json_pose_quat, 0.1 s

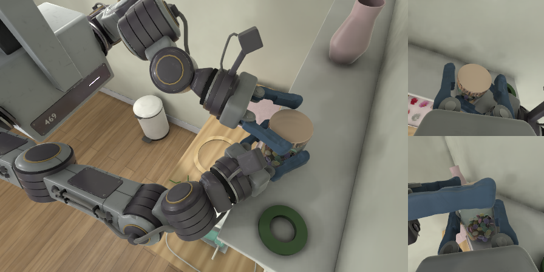R 635 23 1473, 42 91 0, 91 -42 0, 60. L 631 26 1520, 96 13 -25, 13 -99 0, 72. Base. Camera 639 -200 1787, -32 46 -83, 87 50 -6
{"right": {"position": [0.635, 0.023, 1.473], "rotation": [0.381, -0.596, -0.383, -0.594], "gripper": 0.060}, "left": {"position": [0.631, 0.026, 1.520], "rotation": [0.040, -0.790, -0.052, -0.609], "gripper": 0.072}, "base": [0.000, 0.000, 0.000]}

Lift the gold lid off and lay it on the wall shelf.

{"right": {"rotation": [0.381, -0.597, -0.383, -0.594], "gripper": 0.051}, "left": {"position": [0.631, 0.029, 1.519], "rotation": [-0.074, -0.789, 0.096, -0.602]}}
